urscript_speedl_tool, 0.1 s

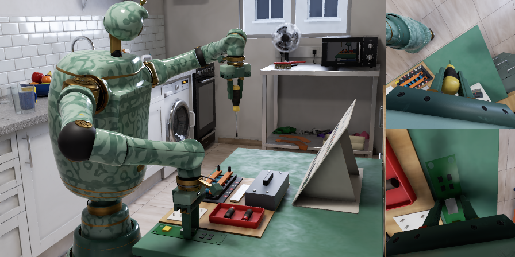R -22 552 1109, 0 100 0, -39 0 -92, 44. L 153 294 1712, -2 100 5, 92 -1 39, 29. Base. Camera 568, -1 24 97, 100 3 0

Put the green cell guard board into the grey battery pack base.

speedl(in_tool([0.006, -0.002, 0.002, 0.00, 0.00, 0.00]), a=5) # right
rq_move(255) # right
speedl(in_tool([0.000, 0.000, 0.000, 0.00, 0.00, 0.00]), a=5) # left
rq_move(211) # left
set_base([0.000, 0.000, 0.00])
